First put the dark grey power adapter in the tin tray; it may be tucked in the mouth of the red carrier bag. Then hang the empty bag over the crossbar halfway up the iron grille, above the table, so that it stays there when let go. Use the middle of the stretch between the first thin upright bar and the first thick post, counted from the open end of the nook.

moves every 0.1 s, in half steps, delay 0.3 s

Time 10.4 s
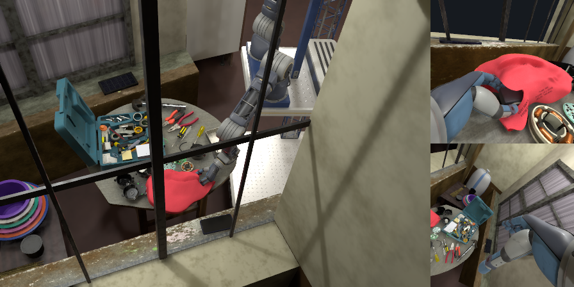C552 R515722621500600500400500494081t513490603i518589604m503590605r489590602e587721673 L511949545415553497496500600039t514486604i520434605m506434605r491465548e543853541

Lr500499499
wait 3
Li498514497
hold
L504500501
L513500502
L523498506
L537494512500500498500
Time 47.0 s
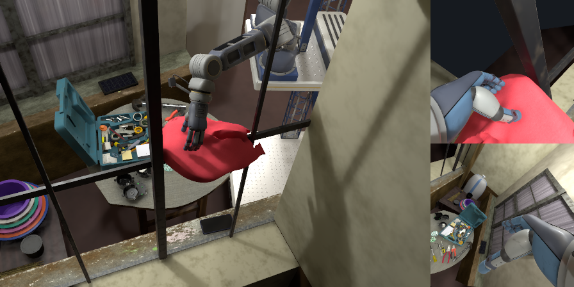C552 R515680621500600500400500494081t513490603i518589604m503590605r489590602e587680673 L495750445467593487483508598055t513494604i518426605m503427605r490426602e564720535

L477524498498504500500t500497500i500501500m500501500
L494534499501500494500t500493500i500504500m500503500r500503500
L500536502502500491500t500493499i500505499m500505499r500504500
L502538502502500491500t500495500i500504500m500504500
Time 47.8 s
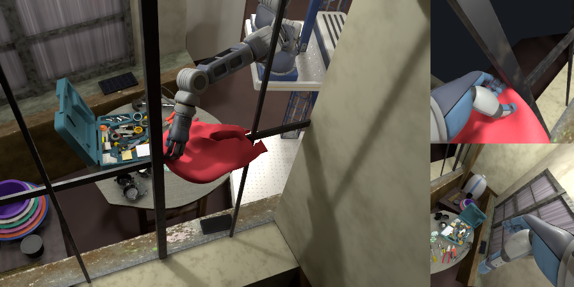C552 R515680621500600500400500494081t513490603i518589604m503590605r489590602e587680673 L485763443467594487489509599035t513482604i518434605m504434605r490437602e557729533

L505516495502502500500t501489497i500508499m500505499
L504514497504502499500t502479494i500514498m500508499
L504512497504500499500t502475491i499516496m500509498r500502500
L504512499504502499500i499513497m500508499r500503500
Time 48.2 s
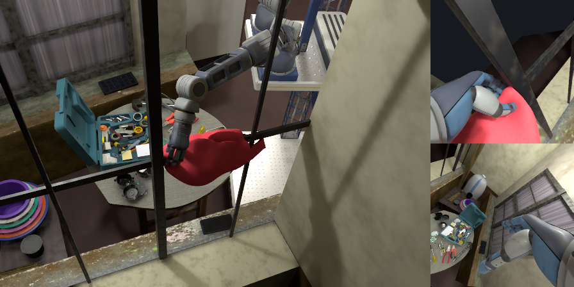C552 R515680621500600500400500494081t513490603i518589604m503590605r489590602e587680673 L486767442468594488489509599031t513481604i518437605m504437605r490441602e557732532

L506514499506502499500t501481493i500511497m500506499r500504500
L506518497508502499500m500505499r500504500
L503522495t500481493i500512497r500504500
L504522497504500499500t500480492i499512496m500504499
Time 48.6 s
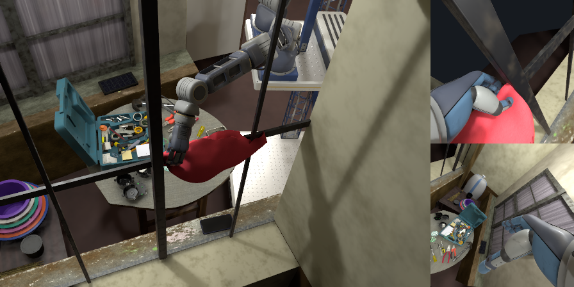C552 R515680621500600500400500494081t513490603i518589604m503590605r489590602e587680673 L486769441468595492490505599011t515470602i517446604m504447603r490444602e556734531

L504520497504500499500m500503500r499502500
Li500513496r499502500
Lt499479491m500503500r500502500
hold
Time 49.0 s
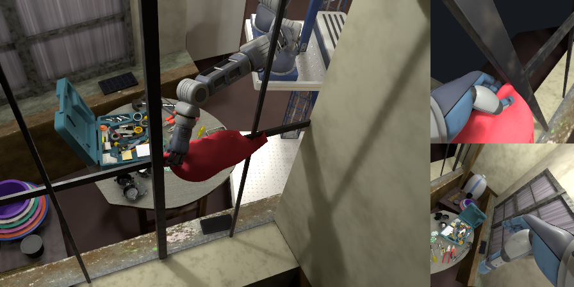C552 R515680621500600500400500494081t513490603i518589604m503590605r489590602e587680673 L486770441468595495491502600009t517470602i517447604m503450602r490448602e555737530

hold
Li499513496r500501500
hold
Lt499478490
Lm500503500
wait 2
Lt499477490r500501500
hold
Lt499478491
Lt497490498i499503500m500494502r499492502
Lt495515504i500483503m500481504r500480503
L504516499500498498500t495532502i500472502m500469503r500469501
L504508501t496534500i500472500m500472501
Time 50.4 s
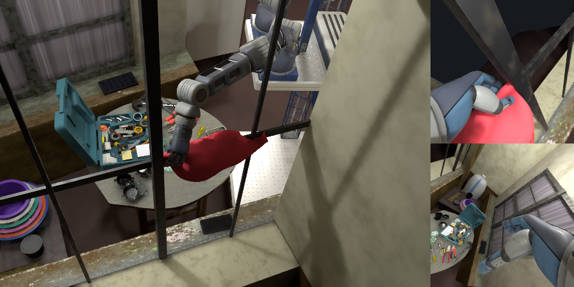C552 R515680621500600500400500494081t513490603i518589604m503590605r489590602e587680673 L486769441468595495491502600008t517470603i518448604m503451603r490451602e554737530

L505494503498498500500t498532495i500481498m501475497
L505494503496498501500t499515497i500492498m500489498r500491497
L507494503496496501500t500504499m500497499r500494498
Lt500497501
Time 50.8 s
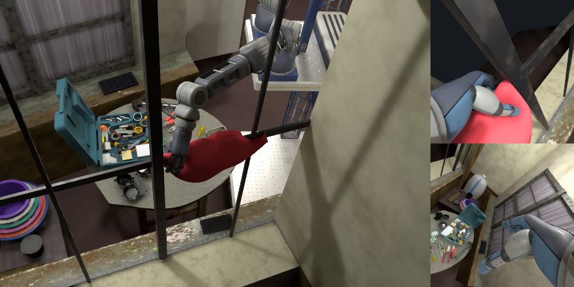C552 R515680621500600500400500494081t513490603i518589604m503590605r489590602e587680673 L486772441469595494490503599068t513500606i518420606m503420606r489421604e555736530

L505494503498498498500
L505496503496498499500
L505494503
L507492503498496500500
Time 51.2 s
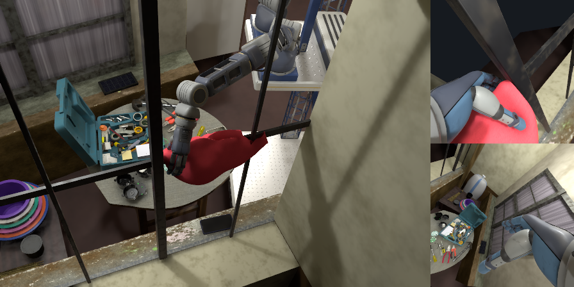C552 R515680621500600500400500494081t513490603i518589604m503590605r489590602e587680673 L487771441469595492488505599081t512509604i518415605m503414605r489414602e556734531

L507484503498496502500
L507476505498498502500
L509468504499498504500
L507462505499496504500
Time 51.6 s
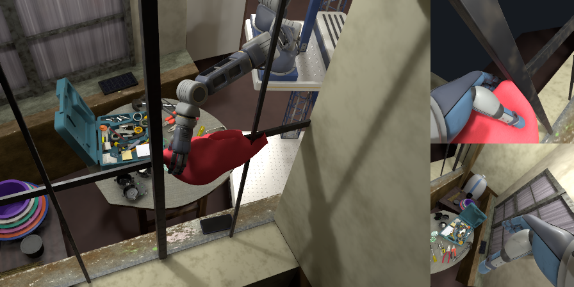C552 R515680621500600500400500494081t513490603i518589604m503590605r489590602e587680673 L487770441469595489486507599081t512508604i518415605m503414605r489414602e557732531

L507460505499496504500
L507462505499498504500
L507472503499498504500
L507480503
